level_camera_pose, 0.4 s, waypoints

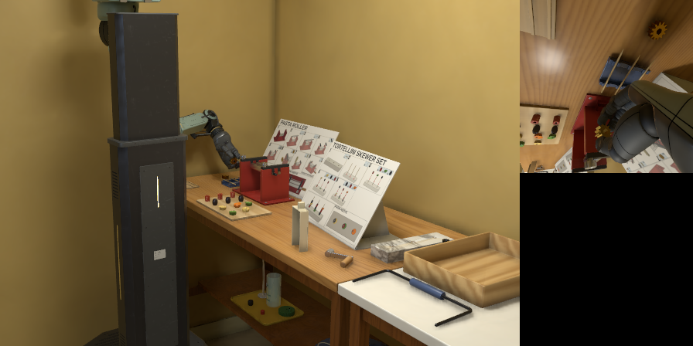R -111 560 2607, 37 11 -92, 38 88 27, 19, tips 18 36 148, 31 74 149, 7 75 149, -13 51 67. Base. Camera 1523, 0 23 97, 100 -1 0
R472640902537511408538588527019t500500500i500500500m500500500r500500500 B500500500

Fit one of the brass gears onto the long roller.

R482642907550500413526595515004t504536485i497483494m499480490r500499501
